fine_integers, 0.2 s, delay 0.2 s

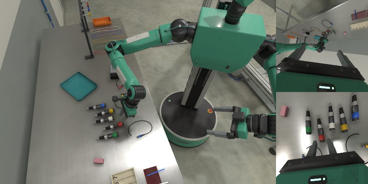R 576 -434 79, 26 -33 -91, -80 -60 -1, 34. L 585 -12 303, -13 -83 -53, 99 -17 1, 110. Camera 999 -200 936, -57 -19 -80, -31 95 0
57630,-43380,7945,25943,-12901,5771,3428,58486,-1187,30314,17653,14845,-9623,11000

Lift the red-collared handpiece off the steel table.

58195,-43707,5308,25952,-12904,5777,3428,58476,-1179,30315,17652,14833,-9616,11000
